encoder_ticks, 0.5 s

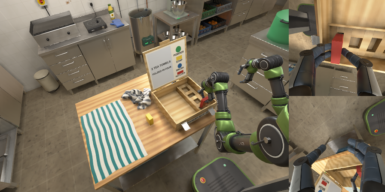R joints 10 -1 134 -9 -82 -165, 494 -303 206, 21 0 -98, -88 44 -19, 55, tips 0 -37 146, 12 36 147, -12 36 147. L joints -31 16 103 -16 -90 -152, 511 -20 130, -14 -1 -99, 99 0 -14, 19, tips 0 18 145, 12 -19 146, -12 -19 146. Torso joints 692. Base. Camera 115 576 952, 61 -22 -76, -45 -88 -11
2156,2034,3572,1945,1113,174,55,0,-37,146,12,36,147,-12,36,147,1692,2226,3216,1871,1023,315,19,0,18,145,12,-19,146,-12,-19,146,692,0,0,2048

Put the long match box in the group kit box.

2156,2034,3572,1945,1113,174,56,0,-37,146,12,36,147,-12,36,147,1692,2222,3210,1871,1034,318,5,0,9,142,12,-12,144,-12,-11,144,692,0,0,2048
